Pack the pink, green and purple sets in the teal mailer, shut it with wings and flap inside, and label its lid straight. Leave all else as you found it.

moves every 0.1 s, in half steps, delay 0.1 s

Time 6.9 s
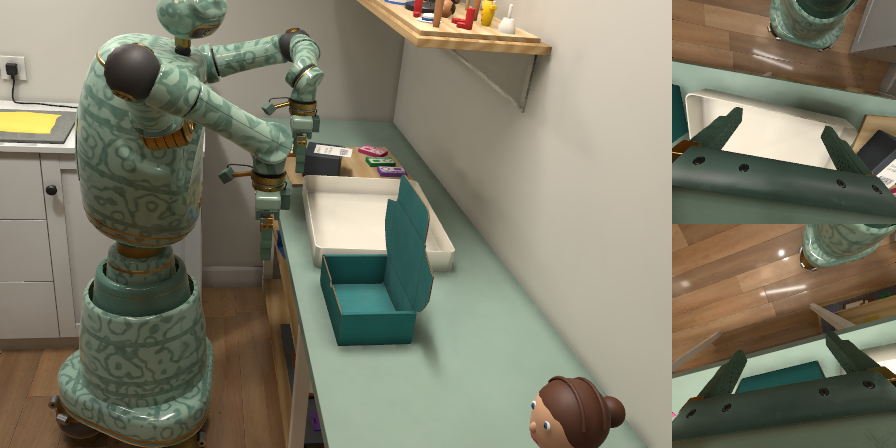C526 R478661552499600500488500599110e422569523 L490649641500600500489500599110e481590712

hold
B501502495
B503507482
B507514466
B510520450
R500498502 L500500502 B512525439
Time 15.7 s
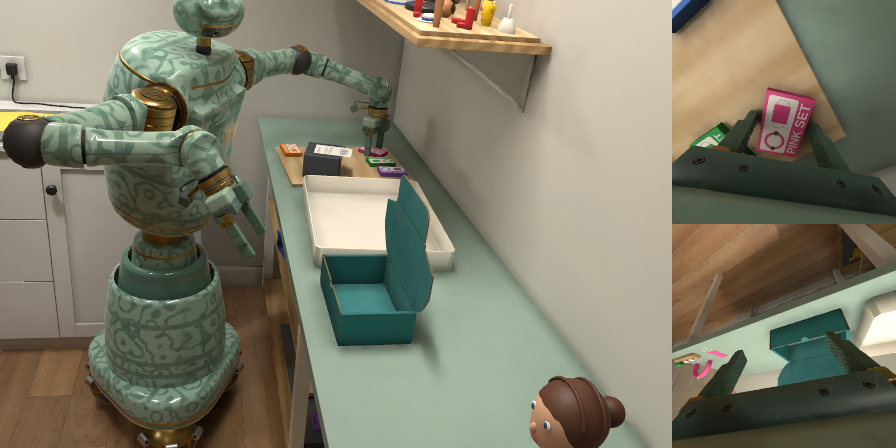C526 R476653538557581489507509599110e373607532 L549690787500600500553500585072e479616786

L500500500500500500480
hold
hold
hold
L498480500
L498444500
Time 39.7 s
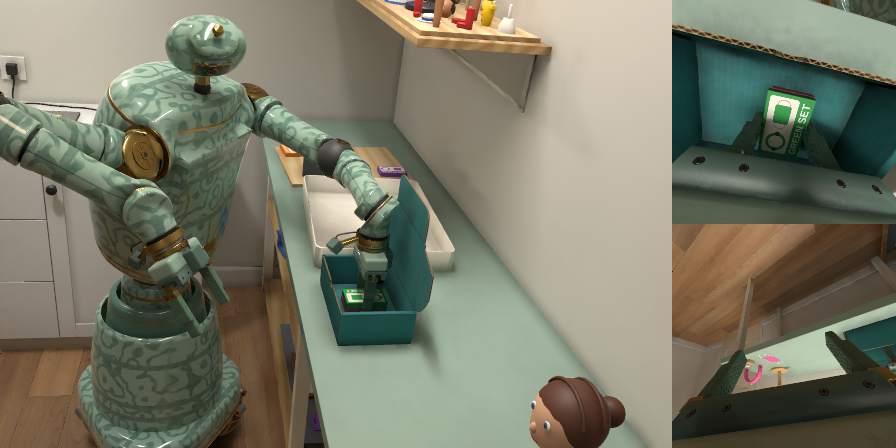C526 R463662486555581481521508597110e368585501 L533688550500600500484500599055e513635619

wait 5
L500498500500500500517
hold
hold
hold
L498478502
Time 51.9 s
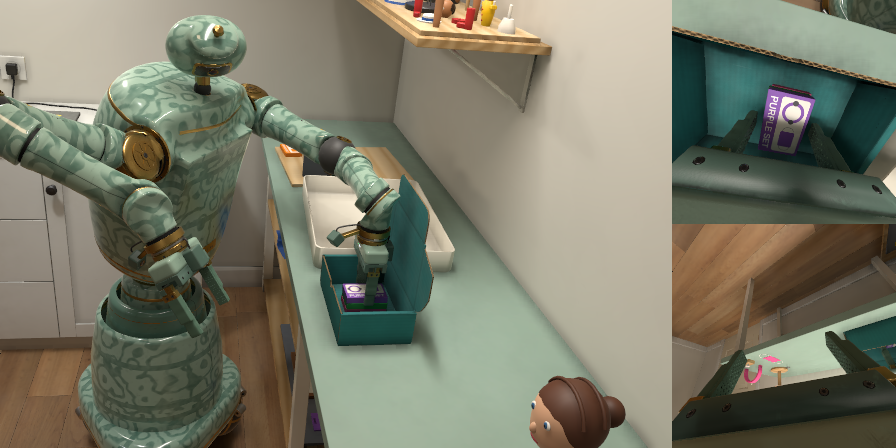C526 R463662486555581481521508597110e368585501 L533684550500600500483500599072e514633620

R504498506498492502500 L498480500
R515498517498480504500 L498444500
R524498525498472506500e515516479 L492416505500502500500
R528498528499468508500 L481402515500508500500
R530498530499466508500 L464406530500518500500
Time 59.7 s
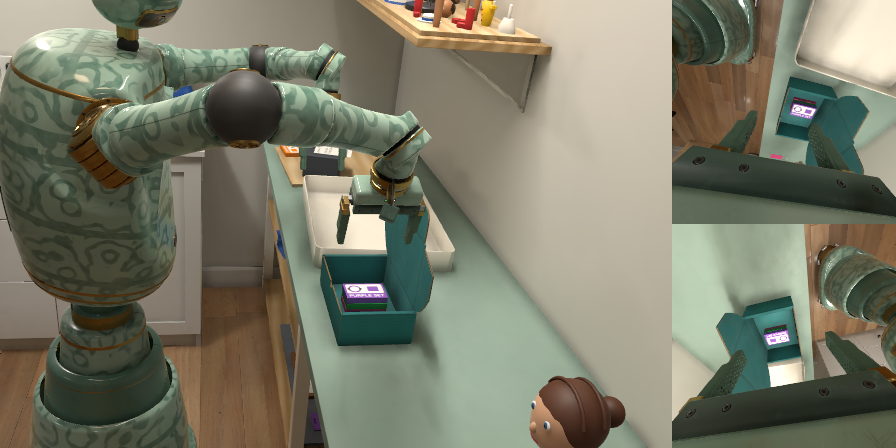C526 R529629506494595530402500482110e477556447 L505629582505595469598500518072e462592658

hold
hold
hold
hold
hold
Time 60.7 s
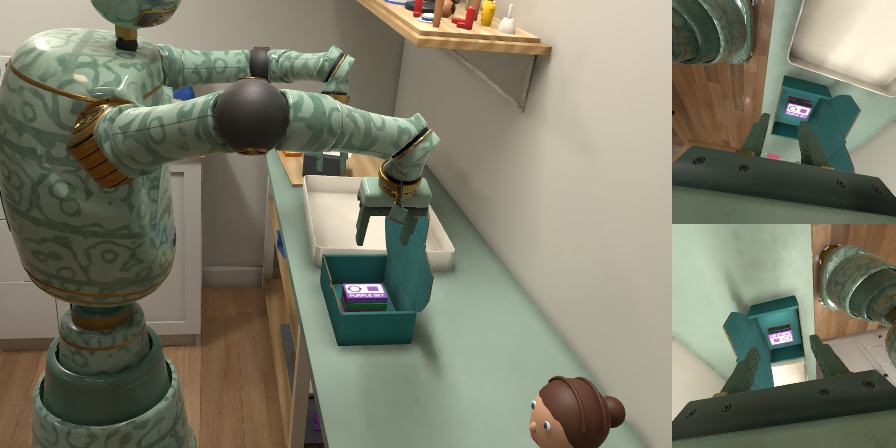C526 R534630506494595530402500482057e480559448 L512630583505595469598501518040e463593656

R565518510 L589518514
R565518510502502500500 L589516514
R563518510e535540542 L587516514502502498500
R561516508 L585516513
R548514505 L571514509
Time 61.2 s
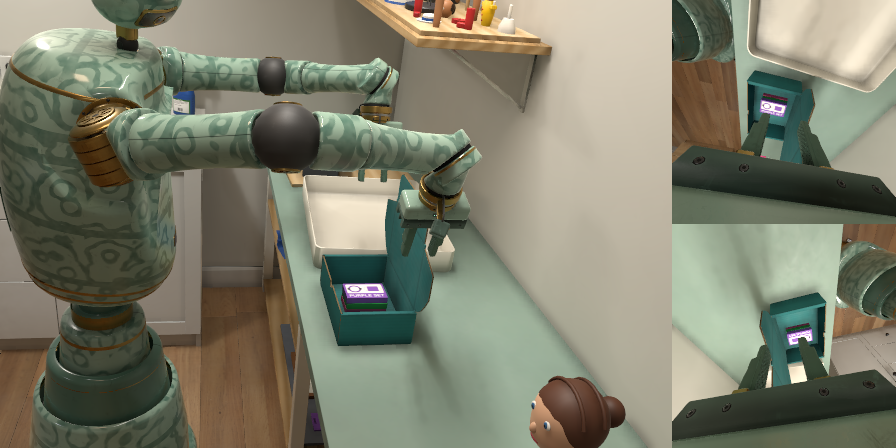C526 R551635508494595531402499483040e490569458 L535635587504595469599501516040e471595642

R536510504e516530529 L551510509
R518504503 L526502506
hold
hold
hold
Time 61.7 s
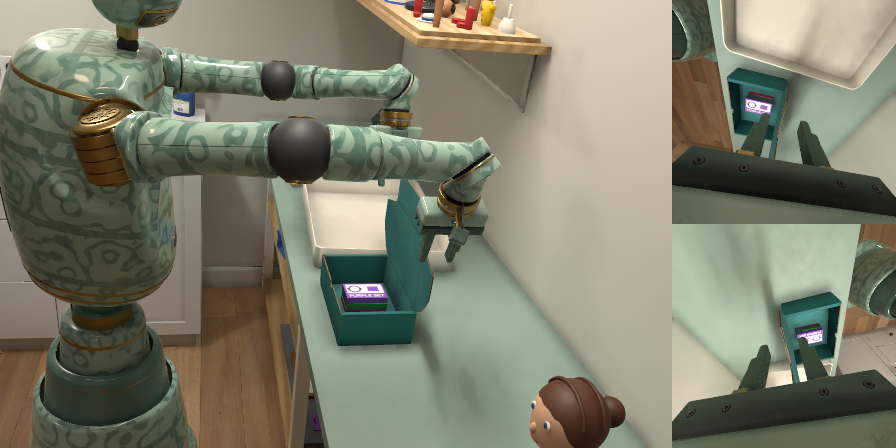C526 R558637509494595530402500483040e495575465 L544637588505595470599501516040e475594631

R479492477505512488500
R457486451512524473500
R435478430520532465500
R425474425522534461500
R423474427522534461500
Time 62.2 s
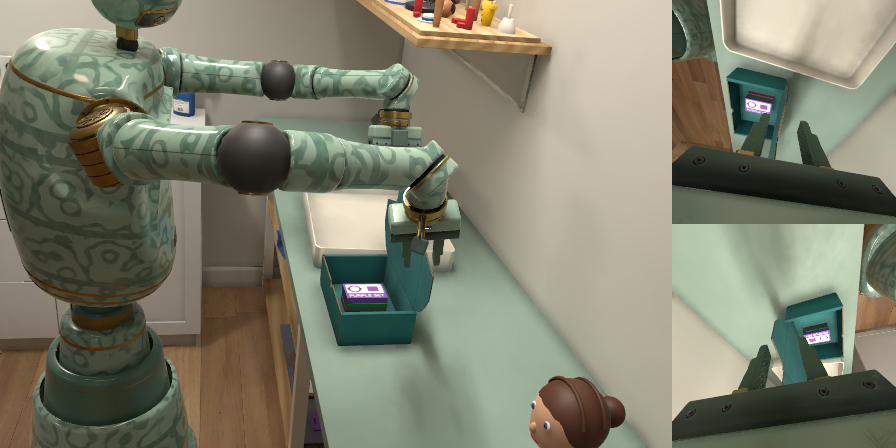C526 R548635498519590538402520501040e482571443 L544637588505595470599500517040e475594632

R425476427524534460500
R433476424523534458500 L500500500
R447478423526532460500
R477486427536512468500
R507492427544490471500
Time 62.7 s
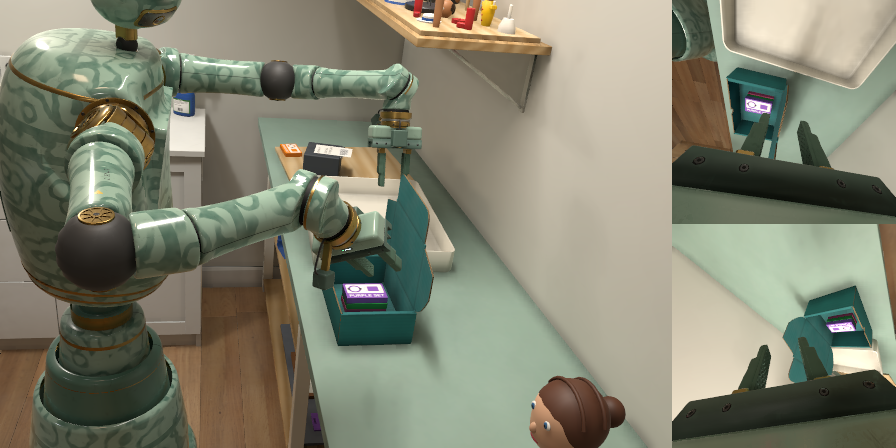C526 R531628480561565545421549536040e442591415 L544637588505595470599500517040e475594632

R531496426548480473500e456592509
R542494429548476471500e497596522
R543496457537474478500e536576528
R543500489521476489500e562544526
R538506528498480506500e571504517
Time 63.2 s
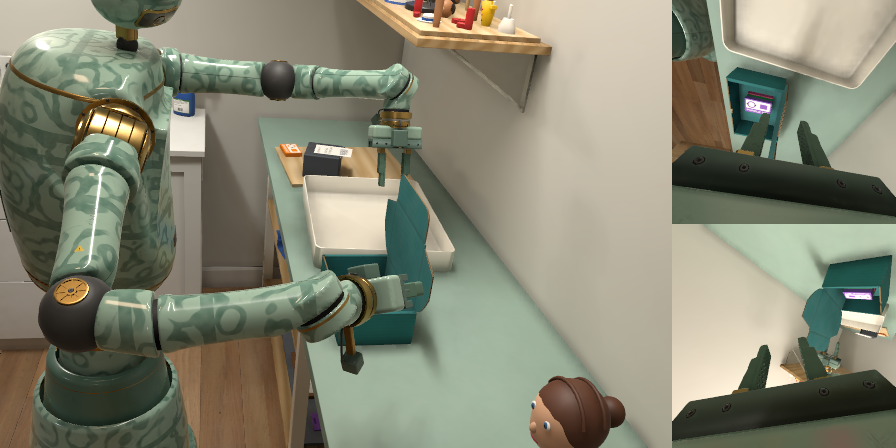C526 R540628465559528575424551540040e434616417 L545637588505595470599500517040e475594632

R530512554475484520500e575478513
R522516567462486527500e580480521
R521518571458486531500e591500540
R525518575456486533500e604508559
R529518582454484533500
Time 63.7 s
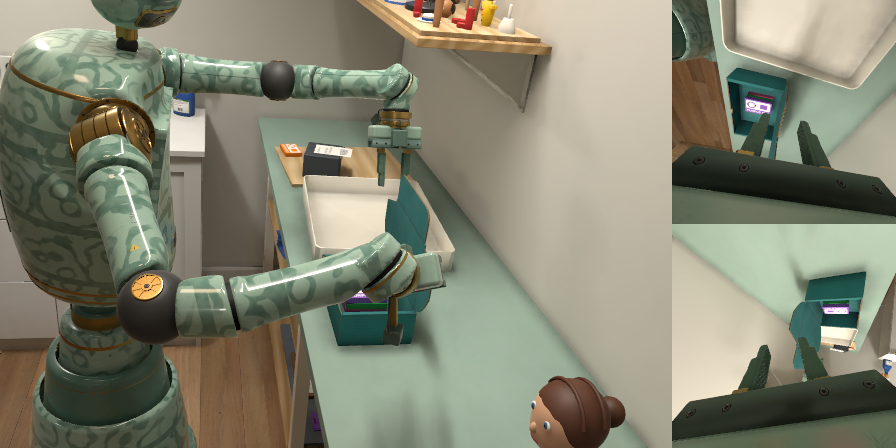C526 R548632481538557573410540515040e455616424 L544637588505595470599500517040e475595632

R530516588452482533500
R530514588450482535500
R528512586450482535500
R525508575456484529500
R518504559465488522500
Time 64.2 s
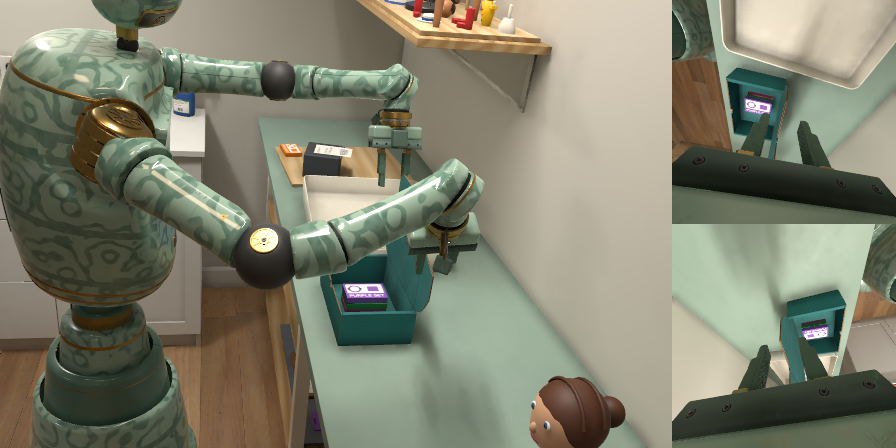C526 R556637503504590543401510488040e487609450 L545637588505595470599500517040e475595632

R508502534479494513500
hold
hold
hold
R495518512500498500500 L496520494
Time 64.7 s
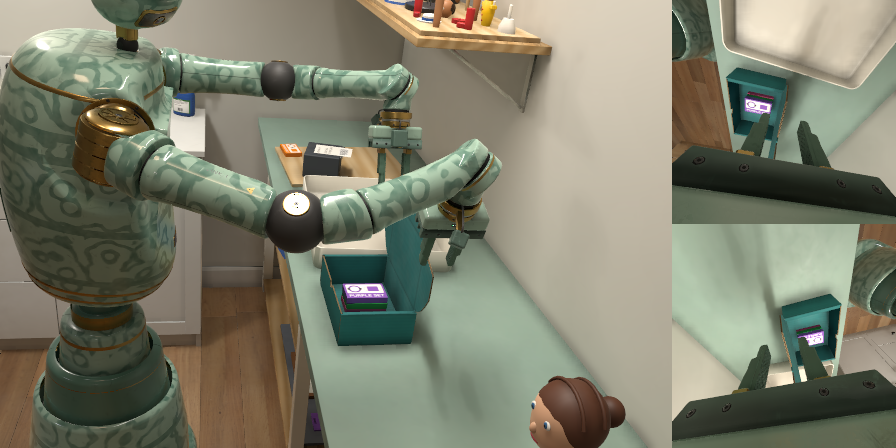C526 R558638509495595531401500484040e496602466 L545637588505595470599500517040e475595632

R492536525 L495540488500498500500
R491544523 L497548486
R495540516 L499542486
R495536512 L501538488
R497532510 L501532490
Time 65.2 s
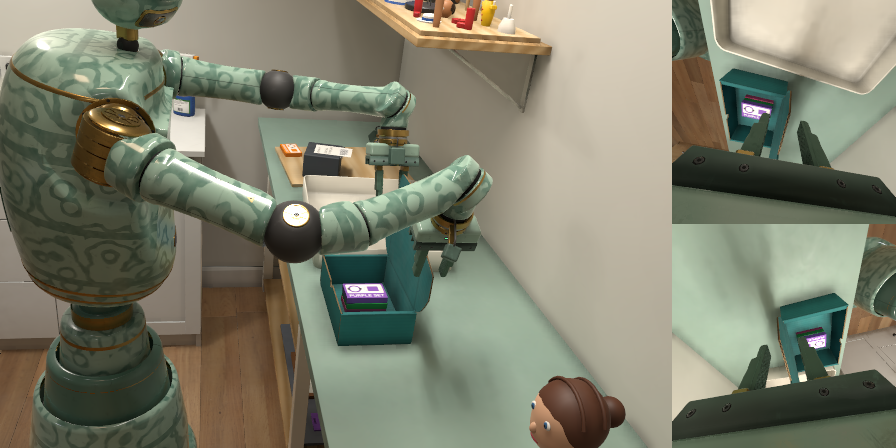C526 R557647513494595531402500483040e495607467 L544647585505595470599500517040e475600631

R496520506 L500518494
hold
hold
hold
R500500500500500500460 L500500500500500500460
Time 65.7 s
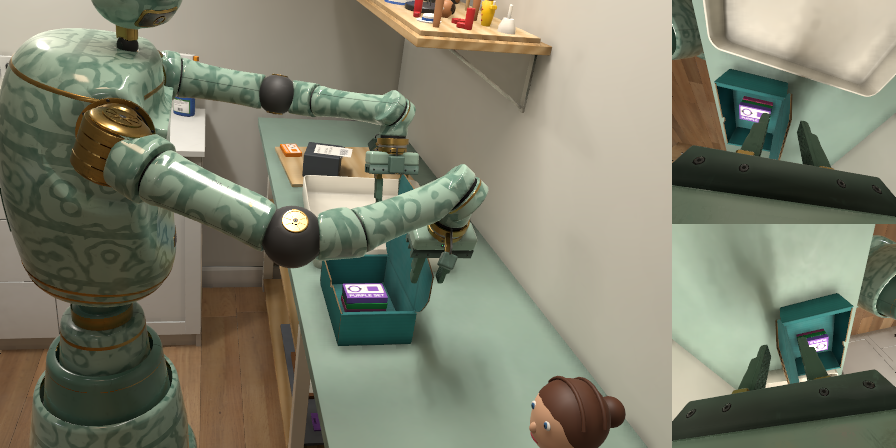C526 R557650515494595531402500483040e495610468 L544651584505595470598500517040e475602629

hold
hold
hold
R498498500500502500500 L498498498500498500500
R494498498500516500500 L494498498500484500500
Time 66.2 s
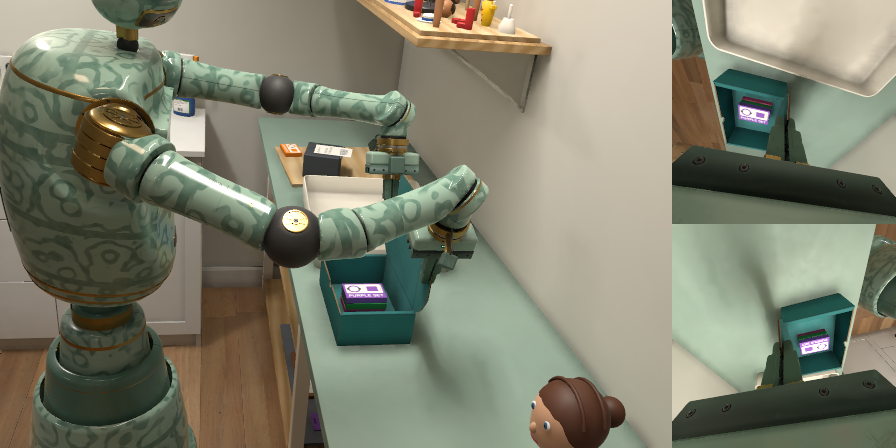C526 R557651515495595531402500483002e495610468 L544651584505595470598500518002e475602629

R488498499500530500500 L490498497500470500500
R484498501500538500500 L486498495500462500500
R486496501500538500500 L486498495500460500500
R486498501498538500500 L488498495500462500500
R486498503498538502500 L488498493500462500500
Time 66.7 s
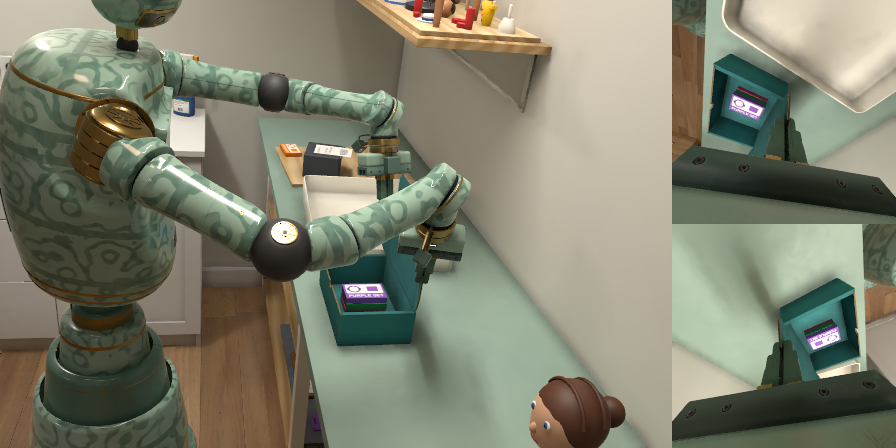C526 R554650515504595531401501511002e491612461 L542651583514595473589500545002e473603636

R486498503500540502500 L488498493500462500500
R486498505500540502500 L489498491500460500500
R488500505500540502500 L491500491500460500500
R488500505498538502500 L491500491500462500500
R488500507498538500500 L491500491500462500500e502484502
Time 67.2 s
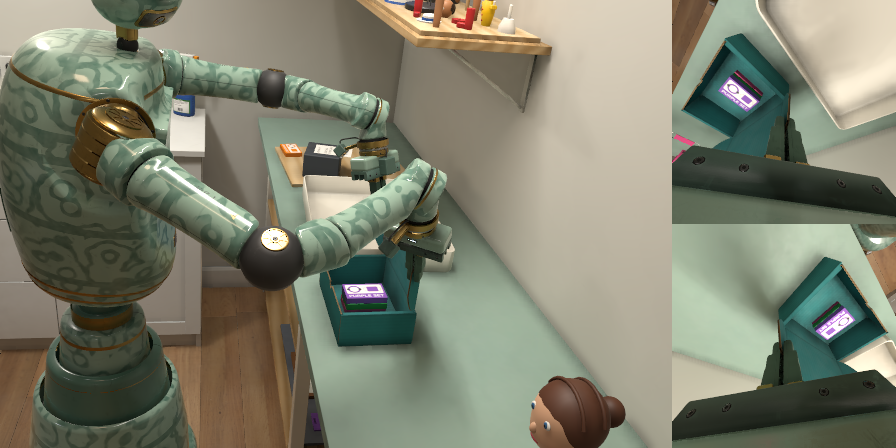C526 R551651516515595528411500546002e488612455 L539651581523595479567500574002e472601639

R488498507498538500500 L491498491500462500500
R489498509500538502500 L493498488500462500500
R489498509500538502500 L493498488500460500500
R491500509500538502500 L493498488500460500500
R491500509500538502500 L495498488500462500500
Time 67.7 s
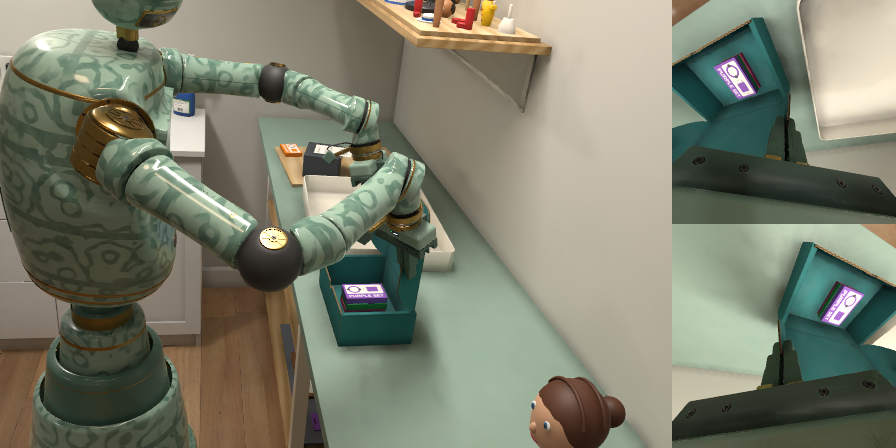C526 R548650518523595522430500572002e488612453 L538651579528595488540500592002e473598638

R493498510500540502500 L497498488500462500500
R493498510498540500500 L497500488500462498500
R493498510500538500500 L497500488500462498500
R491500511500538502500 L497500488500462498500
R491500511502538500500 L495500486500462496500
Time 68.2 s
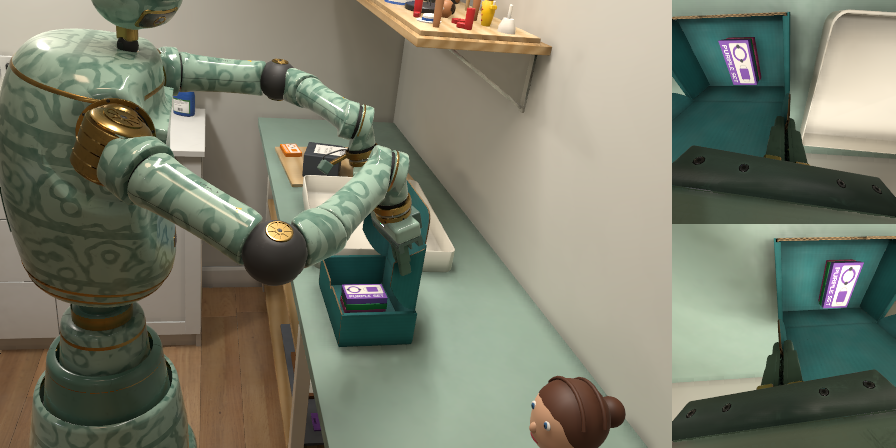C526 R546650521530595511463500593002e489610455 L537651575531595499502500600002e475594633

R489502511502538494500 L493502486501462492500
R480506507505532484500 L485508487501468482500
R474512502506524476500 L477512489502476472500
R472516498508512469500 L471516492504488468500
R472520494506504466500 L472520494506494466500
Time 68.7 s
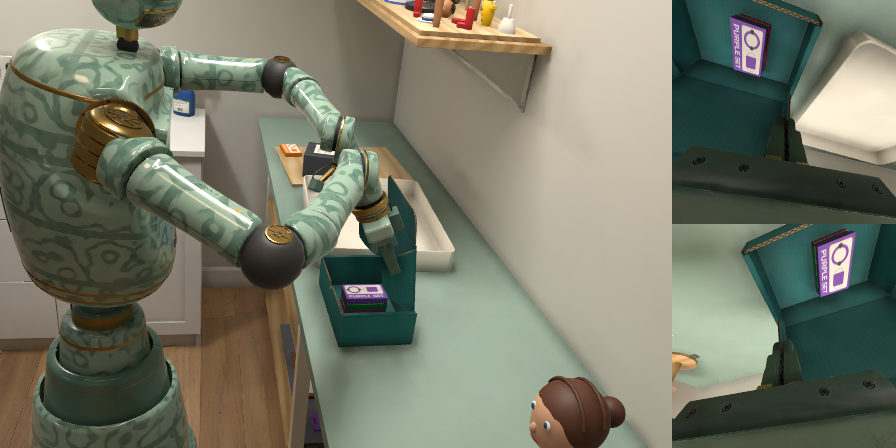C526 R542652522546589506490499600002e488611454 L533652572545589510475501597002e476592629

R473522492506502464500 L472524496508498463500
R473524492506500464500 L472526496508500463500
R476526494504500464500 L474528498506498464500
R478528493504502464500 L476530498506498464500
R480532493506502464500 L478532497508498463500
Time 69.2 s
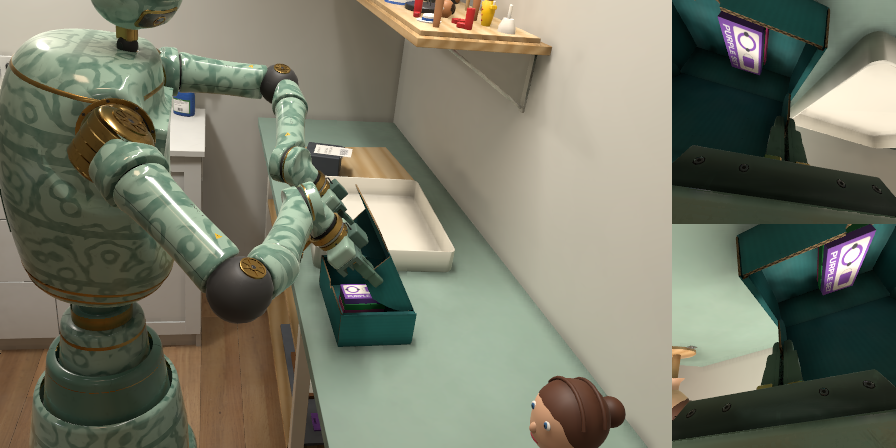C526 R535658521573567511489495599002e479620445 L526658570572567515475504597002e476596630

R484532493506502464500 L480534497508498463500e489580489
R486532493504502464500 L482536499506500464500e476604496
R488534495504502464500 L484536501506500462500e466610496
R488536495506502464500 L486536501506498464500e461604492
R490534495506502466500 L488534501506498466500e459592489
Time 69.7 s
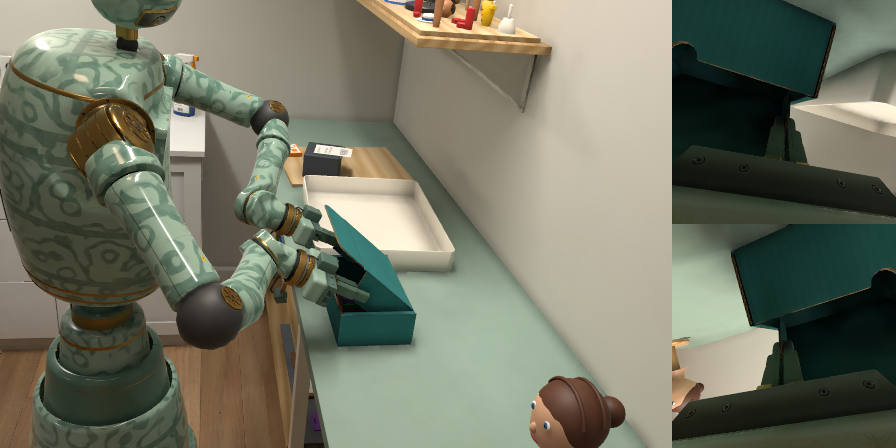C526 R530666521590540514487493599002e469630442 L522666569590540518478506597002e472617627

R496520496503502478500 L492524503505498478500e471556492
hold
R502502498
hold
R502500498500502500524
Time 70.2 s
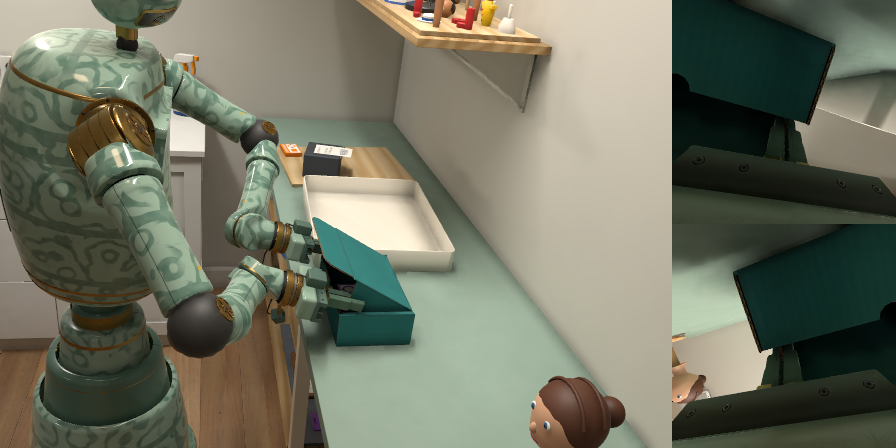C526 R529670520596524516486492599002e465635443 L520670569595524519479507597002e466629625

hold
hold
hold
R498498500
R484496497
R468492494
